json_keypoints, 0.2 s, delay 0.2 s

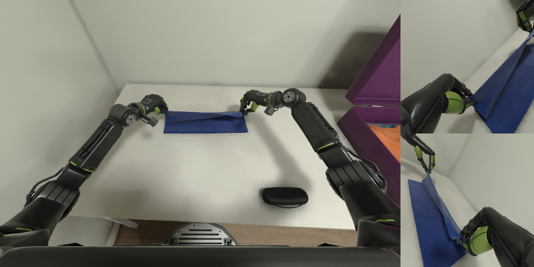R 628 -200 93, 21 28 -94, 71 62 34, 0, tips 17 31 124, 21 47 125, 5 45 125, -12 47 122, -28 49 109. L 617 171 94, 40 -20 -89, -81 38 -45, 0, tips 16 -43 124, 23 -57 127, 4 -44 124, -12 -47 122, -28 -49 109. Base. Head 0 52. Camera 98 0 586, 62 0 -79, 0 -100 0
{"right": {"points": [603.8, -233.0, 205.5, 621.4, -205.8, 89.5, 635.5, -193.4, 96.3], "thumb": [16.6, 31.3, 123.6], "index": [21.5, 47.0, 124.6], "middle": [4.9, 45.2, 124.7], "ring": [-12.3, 47.0, 121.7], "little": [-27.9, 49.3, 109.0]}, "left": {"points": [568.3, 195.0, 201.6, 608.6, 174.9, 89.9, 624.8, 167.4, 98.9], "thumb": [16.4, -43.0, 124.5], "index": [22.9, -57.2, 127.4], "middle": [4.0, -44.5, 124.1], "ring": [-12.4, -47.2, 121.9], "little": [-27.7, -48.9, 109.2]}, "base": [0.0, 0.0, 0.000], "head": [0.001, 0.906]}

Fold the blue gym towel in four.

{"right": {"points": [631.1, -233.8, 220.7, 647.7, -205.1, 105.0, 662.0, -193.0, 111.8], "thumb": [19.9, 67.6, 106.3], "index": [17.7, 26.9, 113.8], "middle": [5.4, 35.9, 119.2], "ring": [-12.3, 47.5, 121.7], "little": [-27.8, 49.2, 109.0]}, "left": {"points": [601.9, 193.9, 222.7, 638.9, 174.8, 109.8, 655.4, 167.2, 118.2], "thumb": [20.4, -81.0, 102.0], "index": [18.8, -29.4, 114.3], "middle": [5.5, -35.7, 118.8], "ring": [-12.4, -47.9, 121.9], "little": [-27.6, -48.9, 109.2]}, "head": [-0.001, 0.907]}
